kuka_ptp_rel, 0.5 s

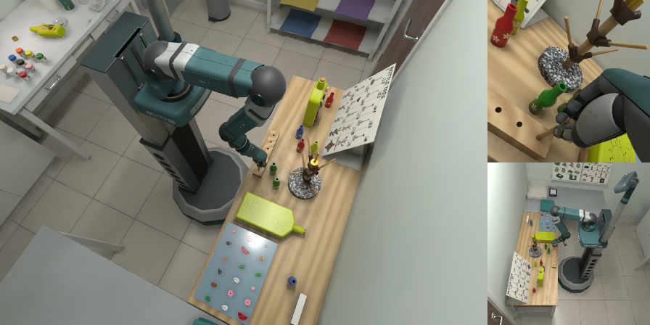R joints 2 75 136 -68 0, 366 2 113, 1 0 -100, 100 -4 1, 0, tips 15 39 124, 21 55 125, 4 52 125. Torso joints 858. Base. Camera 550 -421 1163, -21 35 -91, 91 41 -6

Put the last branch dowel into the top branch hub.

PTP_REL {A1 3.29, A2 -22.61, A3 0.46, A4 31.58, A5 13.97}
